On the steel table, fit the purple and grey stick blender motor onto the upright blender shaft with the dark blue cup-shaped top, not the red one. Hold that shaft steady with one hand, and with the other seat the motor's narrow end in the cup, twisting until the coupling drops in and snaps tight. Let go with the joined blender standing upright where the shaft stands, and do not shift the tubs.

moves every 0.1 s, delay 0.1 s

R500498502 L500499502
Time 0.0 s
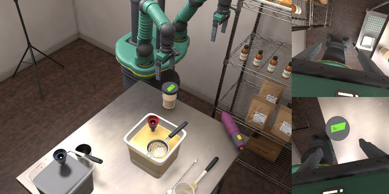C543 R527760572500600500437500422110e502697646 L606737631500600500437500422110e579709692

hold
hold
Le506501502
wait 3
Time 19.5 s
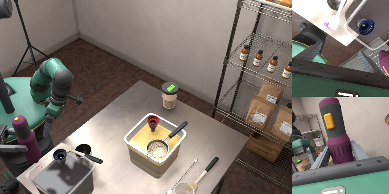C543 R396718422600494492492500400060e287698491 L401746462465593490486484402110e388718528

L507499497498488516500e522515501
L507500497498488515500
L507502496498488515500
L507503495498487515500
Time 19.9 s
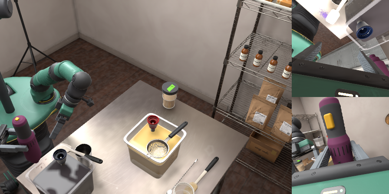C543 R396718422600494492492500400060e287698491 L404746460448583480508481402110e397723530

L509504494498487515493
L509504493498487514500
L509505492499486514489
L510506491499486514500
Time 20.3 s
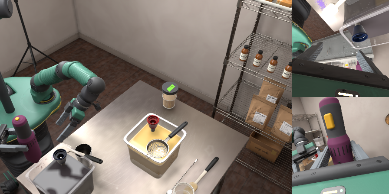C543 R396718422600494492492500400060e287698491 L408749456436570467530483406097e404725536

L511507490499486513490
L511508489499485513500
L511508489500485512492
L510508489500487511500
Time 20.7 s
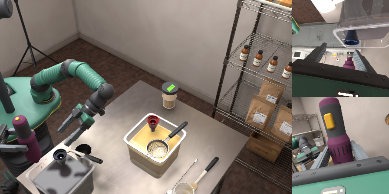C543 R396718422600494492492500400060e287698491 L413753451432556453552491415075e408727542

L508507491500489510495
L507506492500491508500
L505503495499493505500
hold
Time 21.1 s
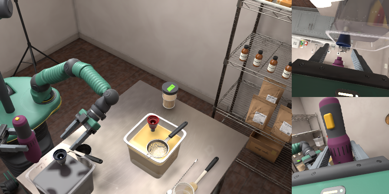C543 R396718422600494492492500400060e287698491 L417756447433547443565500424068e411728545

L499498501500499500500
hold
hold
R503499506 L493509495
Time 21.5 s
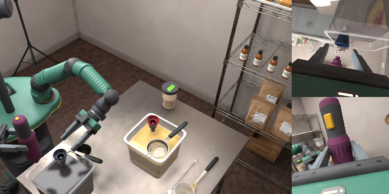C543 R396718422600494492492500400060e287698491 L417756447433547442566500425068e411728546

R508501511 L488518489
R512501513 L486520487
R512501513 L487516488500500499500
R513502515 L488513490
